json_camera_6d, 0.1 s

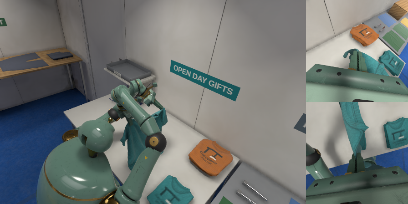R -128 118 991, 14 75 65, 64 43 -64, 3. L 50 34 1133, 72 63 29, -14 55 -83, 2. Base. Camera 997, 5 -82 -56
{"right": {"position": [-0.128, 0.118, 0.991], "rotation": [0.755, -0.505, 0.419, 0.641, 0.429, -0.637], "gripper": 0.003}, "left": {"position": [0.050, 0.034, 1.133], "rotation": [0.679, -0.553, -0.482, -0.140, 0.547, -0.825], "gripper": 0.002}, "base": [0.000, 0.000, 0.000]}

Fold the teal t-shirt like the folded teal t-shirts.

{"right": {"position": [-0.147, 0.130, 1.024], "rotation": [0.755, -0.488, 0.438, 0.642, 0.415, -0.644], "gripper": 0.000}, "left": {"position": [0.030, 0.045, 1.168], "rotation": [0.700, -0.559, -0.444, -0.140, 0.502, -0.853], "gripper": 0.004}, "base": [0.000, 0.000, 0.000]}
